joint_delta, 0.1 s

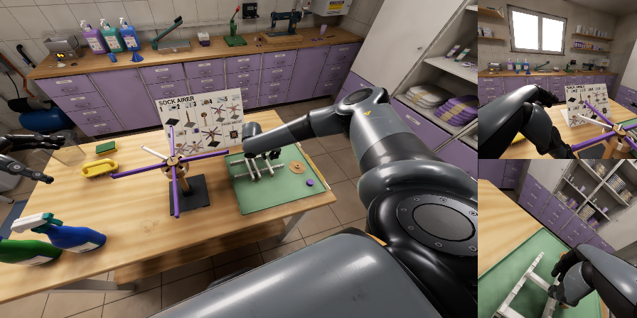R joints 71 55 -106 91 65 -81 154, 559 -338 81, -1 1 -100, -6 -100 -1, 16, tips 17 31 124, 25 63 125, 6 63 125, -13 40 66. L joints -6 72 17 114 107 -52 18, 539 333 378, 7 -69 -72, -99 7 -16, 96, tips 17 13 122, 29 -106 123, 6 -107 125, -18 -107 121. Torso joints 848. Base. Head -20 52. Camera 121 -26 716, 58 -21 -78, -34 -94 0

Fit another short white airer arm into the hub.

R497497499496498503506501t500500500i500500500m500500500r500500499 L499500501501500500501500 B500500500
